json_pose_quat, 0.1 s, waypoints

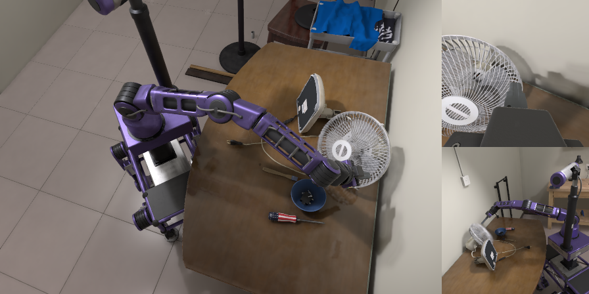R 600 602 184, 13 76 -64, 93 -32 -20, 0. Camera 771 59 1108, -47 15 -87, 43 90 -8
{"arm": {"position": [0.600, 0.602, 0.184], "rotation": [0.316, -0.760, -0.489, -0.287], "gripper": 0.000}}

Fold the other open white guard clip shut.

{"arm": {"position": [0.614, 0.579, 0.109], "rotation": [0.311, -0.803, -0.435, -0.262]}}
